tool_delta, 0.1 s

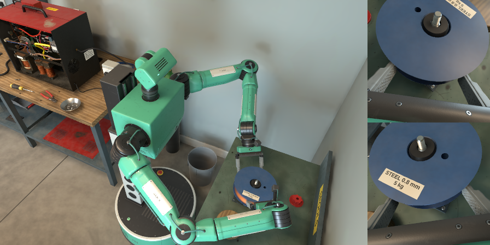R 350 1119 622, -8 72 69, 99 0 11, 110. L 332 1120 797, 6 72 -69, -100 -1 -9, 106. Base. Camera 1204, 0 70 71, 100 0 0

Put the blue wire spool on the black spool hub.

R490500485500502501500 L489500484500502500494 B500500500
